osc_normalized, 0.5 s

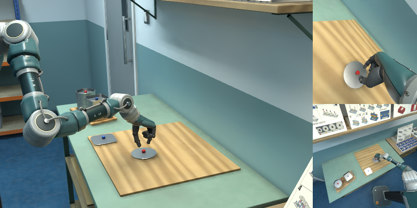R 166 -573 886, 0 -1 -100, 63 -78 0, 16, tips 15 25 124, 15 69 125, 6 44 74, -10 40 66, -21 39 60. Base. Camera -1221 -682 1510, 95 4 -32, 3 -100 -2

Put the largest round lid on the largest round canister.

[0.010, 0.002, -0.003, 0.000, 0.000, 0.000, 0.67, 0.000, 0.000, 0.000, 0.000, 0.000, 0.000, 0.000, 0.000, 0.000, 0.000, 0.000, 0.000, 0.000, 0.000, 0.000, 0.000, 0.000, 0.000]
